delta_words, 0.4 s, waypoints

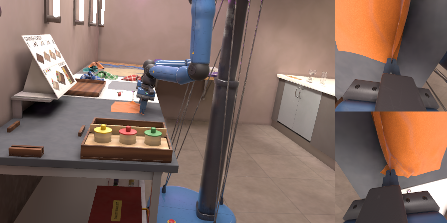R -119 417 1726, -14 99 -1, -98 -14 -11, 2. L -98 421 1525, -14 99 -1, 98 14 11, 2. Base. Camera 1286, 3 26 97, 99 -10 0

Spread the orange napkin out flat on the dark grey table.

R left 1 up 1 tipaway 0 open 14 L left 1 up 7 near 1 tipright 1 open 14 B500500500
